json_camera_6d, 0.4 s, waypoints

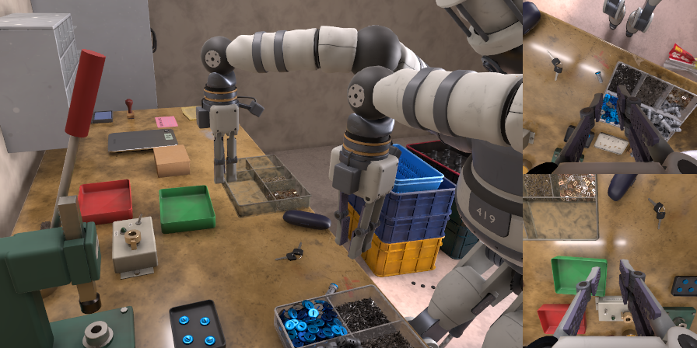R -81 -9 810, -2 89 45, 32 43 -85, 31. L 141 101 608, -3 90 44, 66 35 -66, 23. Camera 501, 3 -90 -44
{"right": {"position": [-0.081, -0.009, 0.810], "rotation": [0.948, -0.125, 0.294, 0.319, 0.428, -0.846], "gripper": 0.031}, "left": {"position": [0.141, 0.101, 0.608], "rotation": [0.748, -0.274, 0.604, 0.663, 0.346, -0.664], "gripper": 0.023}}

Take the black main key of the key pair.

{"right": {"position": [-0.082, -0.008, 0.809], "rotation": [0.947, -0.117, 0.299, 0.320, 0.426, -0.847], "gripper": 0.031}, "left": {"position": [0.140, 0.107, 0.620], "rotation": [0.709, -0.294, 0.641, 0.705, 0.329, -0.628], "gripper": 0.023}}
